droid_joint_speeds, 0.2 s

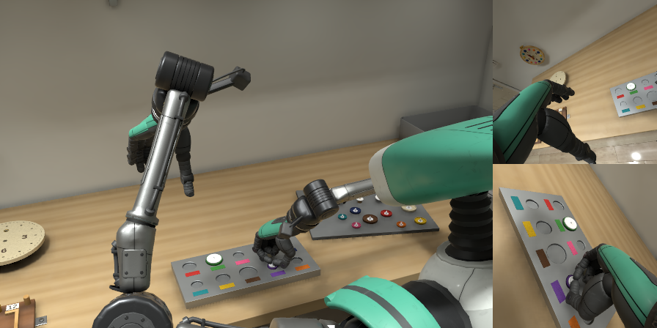R joints 103 28 -88 110 -125 75 -113, 521 36 858, 0 1 -100, 94 33 0, 0, tips 18 38 104, 20 54 105, 6 44 73, -10 40 65, -21 39 59. L joints 121 59 -49 102 84 -115 38, 467 285 1185, 0 0 -100, -100 0 0, 96, tips 15 12 123, 21 -106 124, 4 -106 125, -13 -107 122, -28 -104 102. Torso joints 147. Base. Camera -242 613 1578, 75 -50 -44, -57 -82 -3

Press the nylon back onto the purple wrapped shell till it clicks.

[-0.05, -0.02, -0.05, -0.03, -0.07, -0.05, 0.02, 1.00, 0.002, 0.019, -0.010, 0.010, -0.027, -0.013, 0.004, 0.000, -0.020, 0.004, 0.002, -0.020, -0.005, 0.005, -0.015, -0.01, -0.01, -0.01, -0.02, -0.01, 0.01, -0.01, 0.00, 0.000, 0.000, 0.000, 0.000, 0.000, 0.000, 0.000, 0.000, 0.000, 0.000, 0.000, 0.000, 0.000, 0.000, 0.000, -0.001, 0.000, 0.000, 0.00]
